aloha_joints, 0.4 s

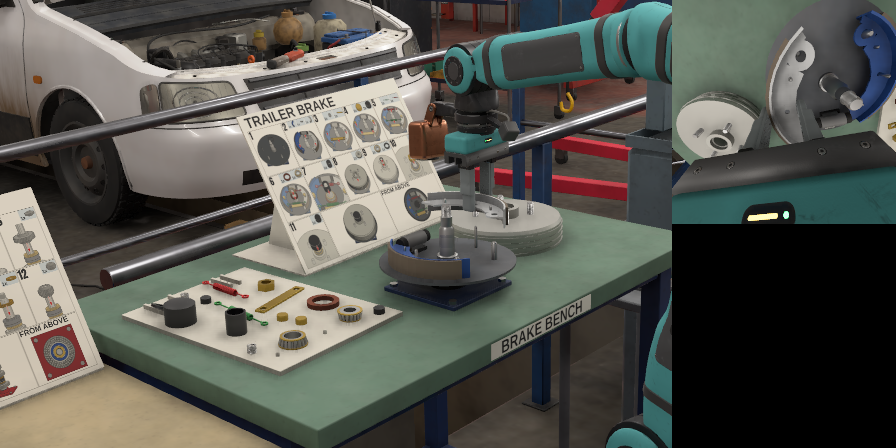R joints 27 -16 118 0 78 -12, 439 -191 930, 0 0 -100, 25 97 0, 35. Camera -313 1446 1466, 51 -81 -30, -85 -52 -5
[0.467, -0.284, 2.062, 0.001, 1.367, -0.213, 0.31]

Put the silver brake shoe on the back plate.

[0.469, -0.283, 2.090, 0.004, 1.331, -0.221, 0.00]
